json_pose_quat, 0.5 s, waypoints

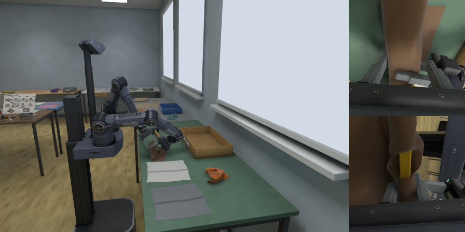R 412 -96 33, -86 14 -50, -50 0 87, 26. L 406 -59 58, 48 -29 -83, 87 1 50, 73. Base. Camera 312 -1622 688, 17 95 -25, 99 -17 0
{"right": {"position": [0.412, -0.096, 0.033], "rotation": [0.308, 0.585, -0.636, -0.397], "gripper": 0.026}, "left": {"position": [0.406, -0.059, 0.058], "rotation": [0.282, 0.698, 0.653, 0.081], "gripper": 0.073}, "base": [0.000, 0.000, 0.000]}

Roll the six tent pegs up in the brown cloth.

{"right": {"gripper": 0.022}, "left": {"position": [0.414, -0.059, 0.047], "gripper": 0.070}}
